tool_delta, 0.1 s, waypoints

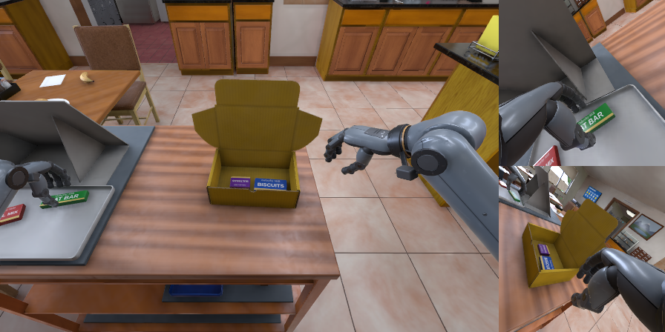R 221 388 400, -17 97 19, -62 -26 74, 29, tips 16 24 124, 26 70 124, 6 70 125, -15 70 121. L -524 488 386, 1 100 1, 21 0 -98, 53, tips 17 -13 124, 27 -81 125, 6 -82 125, -16 -80 121. Base. Head 0 45. Camera 1398, 0 71 71, 100 0 0

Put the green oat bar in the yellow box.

R500500501500500499501t500500500m500501500r500500500 L501500510500500502500t500498500i500501500m500501500r500500500 B501500499
